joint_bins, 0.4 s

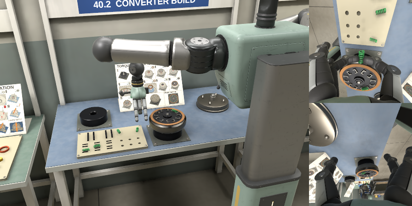R joints 99 40 -112 121 -53 3 -10, 431 -71 180, -2 34 -94, -100 0 2, 119, tips 0 -69 145, 23 103 129, 0 67 147, -23 103 129. L joints 98 70 -116 110 -79 1 -53, 401 411 133, -14 1 -99, 99 -4 -14, 8, tips 0 15 129, 23 -79 145, 0 -11 131, -23 -80 145. Torso joints 843. Base. Camera -803 591 827, 86 -19 -47, -22 -97 -2

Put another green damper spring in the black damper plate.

128 128 128 128 128 128 128 240 128 128 128 128 128 128 128 128 128 128 128 128 128 75 125 125 139 140 180 0 128 128 128 128 128 128 128 128 128 128 128 128 128 128 128 128
